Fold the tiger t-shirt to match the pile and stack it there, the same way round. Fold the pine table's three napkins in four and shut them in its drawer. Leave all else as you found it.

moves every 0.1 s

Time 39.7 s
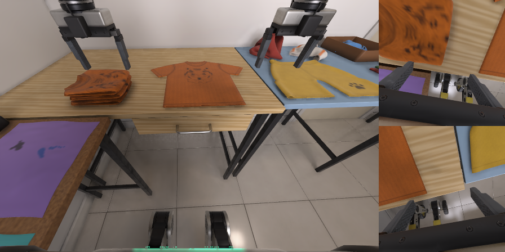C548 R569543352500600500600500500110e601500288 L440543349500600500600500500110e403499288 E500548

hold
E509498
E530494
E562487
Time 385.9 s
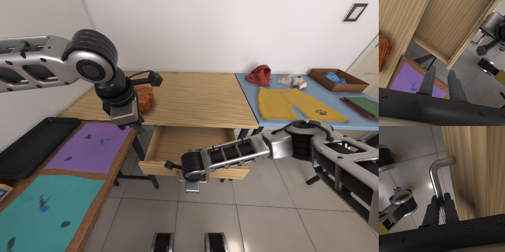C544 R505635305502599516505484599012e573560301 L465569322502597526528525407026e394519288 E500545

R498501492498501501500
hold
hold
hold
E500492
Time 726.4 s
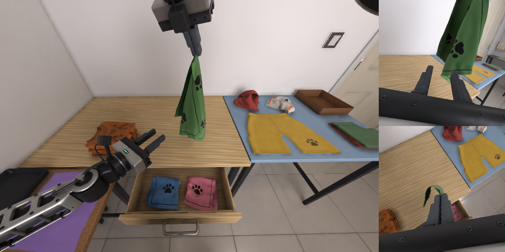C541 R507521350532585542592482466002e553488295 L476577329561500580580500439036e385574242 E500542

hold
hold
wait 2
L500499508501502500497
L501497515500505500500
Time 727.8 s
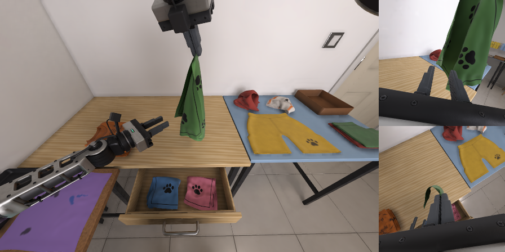C541 R507521350532585542592482466002e553488295 L479575345576500565565500424030e387572256 E500542

L505499510500506500500
L506499509499506500500
L506499508499504500500
L507500509
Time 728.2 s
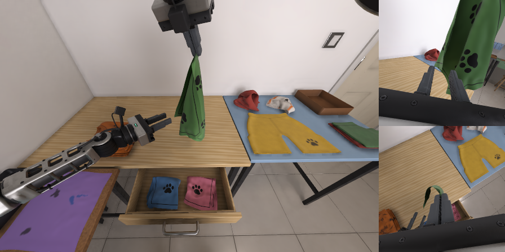C541 R507521350532585542592482466002e553488295 L482574348580500560560500420030e389572261 E500542

L510500509
L511500509
L511500508
L511500507
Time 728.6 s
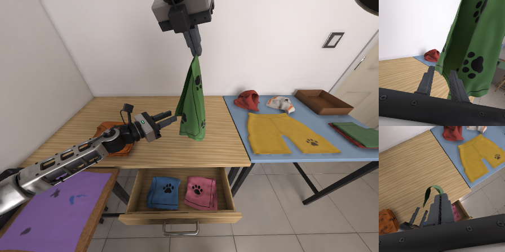C541 R507521350532585542592482466002e553488295 L487574352580500560560500420030e392572267 E500542

L510500506
L509500505
L507500504
L505500503
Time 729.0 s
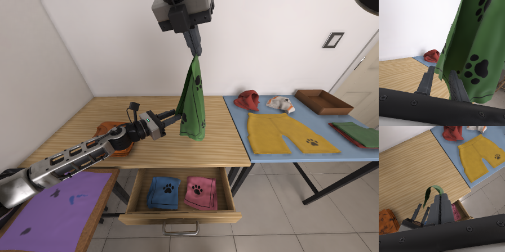C541 R507521350532585542592482466002e553488295 L490574354580500560560500420030e395572271 E500542

hold
hold
L499500500500500500494
hold
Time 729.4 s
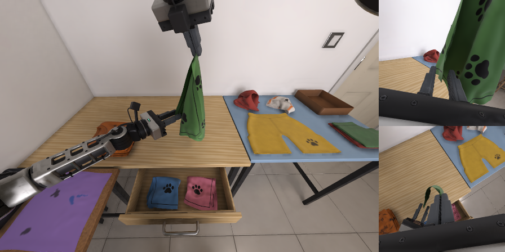C541 R507521350532585542592482466002e553488295 L491574355580500560560500420024e395572271 E500542

L500500500
hold
hold
L500500500501500500494
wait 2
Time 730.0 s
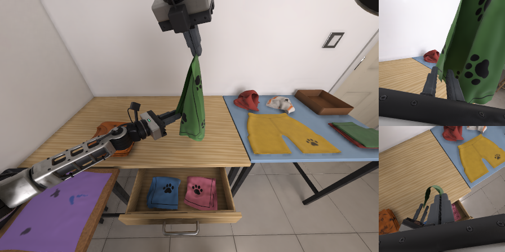C541 R507521350532585542592482466002e553488295 L491574355580500560560500420018e395572271 E500542

hold
L500500500499500500494
hold
L500500500500500500496
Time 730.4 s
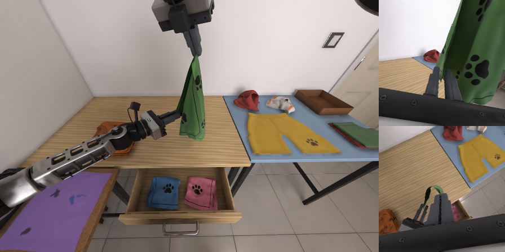C541 R507521350532585542592482466002e553488295 L491574355580500560560500420012e395572271 E500542

hold
L500500500500500500494
hold
hold
hold
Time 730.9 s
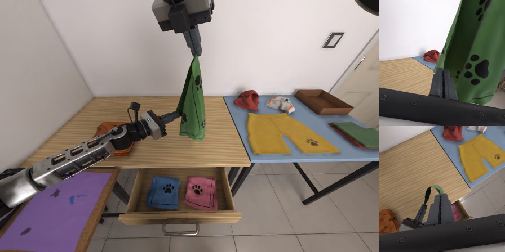C541 R507521350532585542592482466002e553488295 L491574355580500560560500420002e395572271 E500542

hold
hold
R501500500500498500500 L499499499500498502500
R502500499500495500500 L498498498500497503500
R502500498501494500500 L497497498499497503500
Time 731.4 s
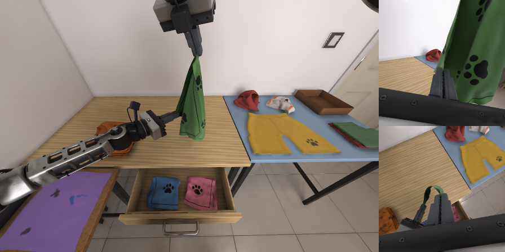C541 R508521350530585544594482471002e554488295 L490574354578502562562501422002e394569272 E500542

R502500498502494500500 L496497498499496504500
R502500498502493500500 L496497498499495505500
R503500497501492500500 L496497497498495505500e490470509
R503500498501492500500 L496496497498495505500e492470509
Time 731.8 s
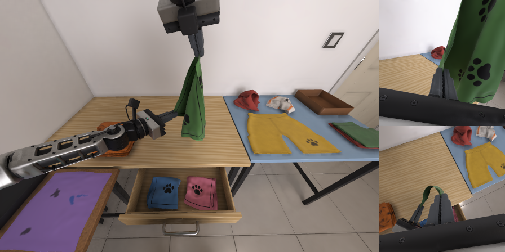C541 R509521349524584549597483481002e560487295 L488572353573509567567504426002e390559275 E500542

R503500498502491500500 L495496497499495505500e494472508
R503500497502490500500 L494496497499495506500e495472507
R504500497502490501500 L494495497498495506500e496475505
R504501497503490501500 L495495497498495507500
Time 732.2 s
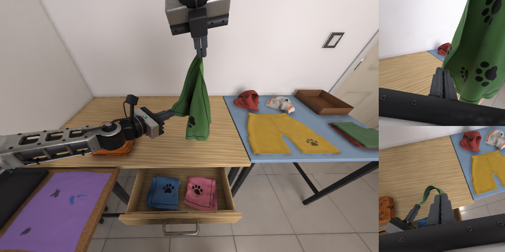C541 R510521348516582555599484495002e567488294 L486570352567517572572509431002e387547278 E500542

R504502497503489500500 L495496497498495507500
R504502497502489500500 L495495496498495507500
R504501497502489501500 L494495496498496507500
R504502496503488501500 L494495496498496507500
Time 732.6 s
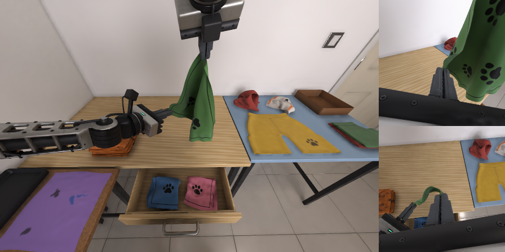C541 R512522347506580560598485511002e576489293 L483568350560525576576515436002e387538279 E500542

R504502496503488501500 L495494496498496507500
R504502496503488501500e522505494 L495494496498496508500
R504502496504487501500e523506493 L495495496498496508500
R505503496504487502500e523509494 L495495495497496508500
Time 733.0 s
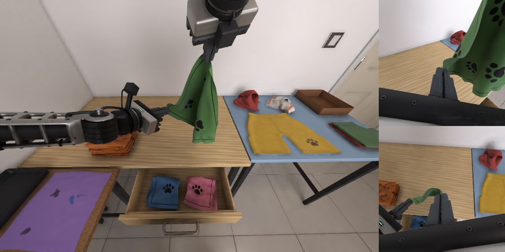C541 R514522345492576565595485529002e585492291 L481566348551534579577521440002e387531280 E500542

R505504496503488502500 L495494495497497508500
R505504496504487502500 L495494495497498508500e503480501
R505504496504487502500 L495495495497498508500e503480501
R505504496504487502500 L495494495497499508500e503482500
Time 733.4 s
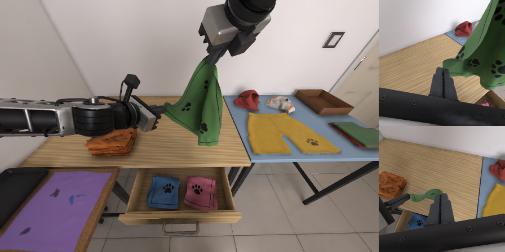C541 R516524343478572566588486545002e596497288 L479563346544544578576528441002e388522280 E500542

R505505496504487502500 L496494495497499508500e502484500
R505506496504487502500 L496495495497500507500e503484499
R505506496504487502500 L496496495497500507500
R505506496504487503500 L496495495497501508500
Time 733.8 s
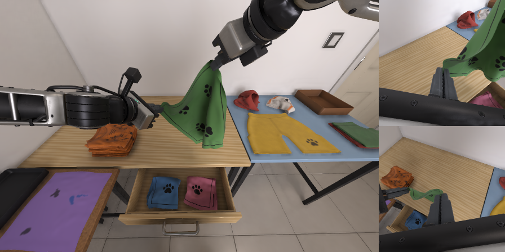C541 R518527341462566565578485561002e605504284 L477561343539552576573534440002e389516280 E500542

R505507496504488503500 L496495495497501508500
R505507496505488503500 L496495495496501507500
R505507496505487503500 L496496495496502507500
R506508496504487503500 L496496495496503507500
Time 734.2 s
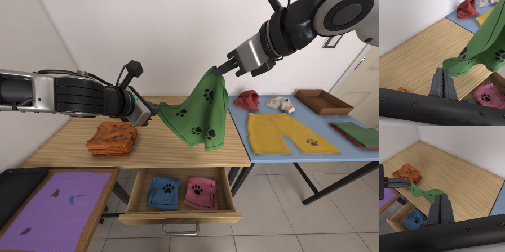C541 R521530339448560560566483574002e613512279 L475559341535560572567538436002e390510278 E500542

R505508496504488504500 L497496495496504507500
R505508496504488504500 L498497495496504507500
R505509495504488504500 L498497495496504507500
R505510496504488504500 L498497495496505506500
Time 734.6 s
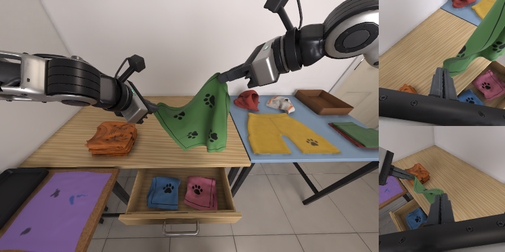C541 R523534337434553553552482583002e619520274 L474558339532568566559540430002e390505277 E500542

R505510496504489504500 L498497495495506506500e502488495
R505510496504489504500 L497497495495506506500
R505510496504489504500 L498497495495506506500
R505510496504489504500 L499498495495506505500
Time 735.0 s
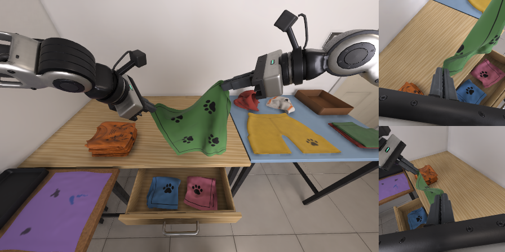C541 R525538336423546544539480590002e623526269 L473556337532575558548539422002e391501275 E500542

R504510496505490504500 L499498496495506505500
R504510497505490504500 L499499496495507505500
R505510497504490504500 L499499495495507505500
R504510497504491504500 L499499495495507504500
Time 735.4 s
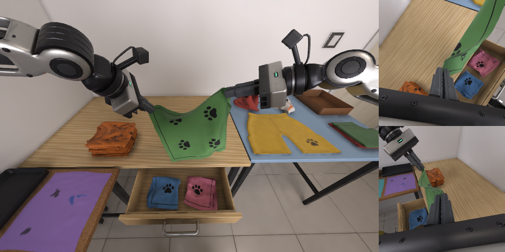C541 R527542334414538535527476593002e625532265 L472556334532582548537536415002e392499275 E500542

R504510496504491504500 L500498496495508504500
R504510496503491504500 L500499496495508504500
R504511497503491504500 L500500496495507504500
R503511497503492504500 L501500496495507503500
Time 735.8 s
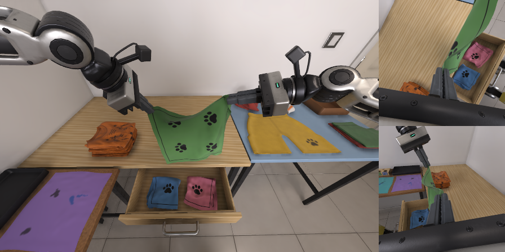C541 R529547333408531525517473595002e625537264 L472555333532587538525531408002e393499276 E500542

R503510497503493504500 L501500496495507503500
R503509497503493504500e500506499 L500500497495507503500
R503509497503493504500 L501500497495507503500
R503509498502494503500 L501500497495507502500
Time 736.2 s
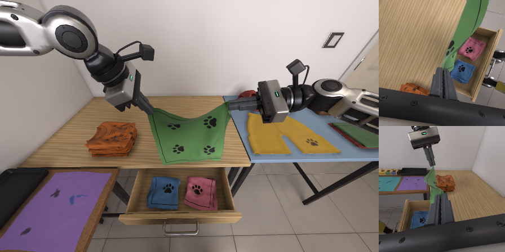C541 R530551332404524516509470595002e625540264 L473555331532591528514525404002e394499278 E500542

R503509498502494503500 L501500497495506502500
R502507498502494503500 L501500497496506502500
R502507498502495503500e497512502 L501500497497506502500
R502506498502496503500e497513500 L501500498497505501500e505498503
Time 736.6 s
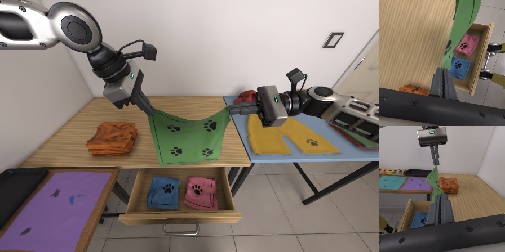C541 R531554331402519509503467594002e624544265 L473555330531593520504520402002e396500279 E500542

R502506498501497503500e498510500 L501500498497504501500
Re498505501 L500500499498503501500
R500501500500499500500
L500500500
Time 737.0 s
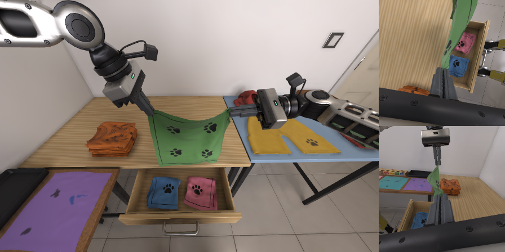C541 R532556330402517507501467594002e623547265 L473556330531594517501517402002e397499280 E500542

hold
hold
hold
hold
R501501496 L499500496
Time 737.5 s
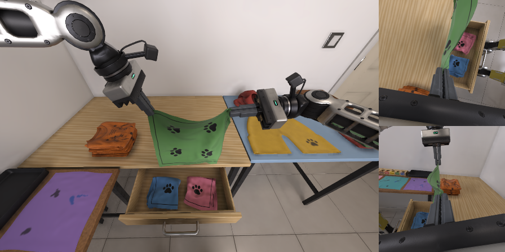C541 R532556330402517507501467594002e623547265 L473556330531594517501517402002e397499280 E500542

R502501492 L498501492
R502502490e503503492 L497502490
R502503491e502504493 L497502491
R502503492e502503493 L498503492
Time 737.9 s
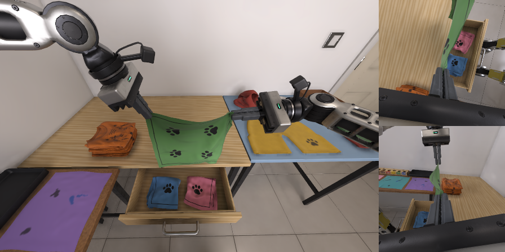C541 R532556327402517507501467594002e625548262 L472556326531594517501518402002e394500278 E500542

R502503493e502502493 L498504493
R502505493e502503493 L498505493
R502506493e502503493 L498505493
R502506494 L499506493
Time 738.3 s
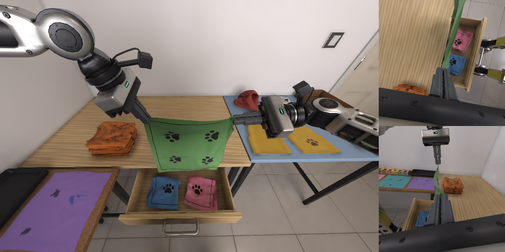C541 R533558324402517507501467594002e625549258 L472558323531594517501518402002e393500277 E500542

R501506494 L499506494
R501506495 L499507495
R502507496 L499508496
R502507496 L499508496
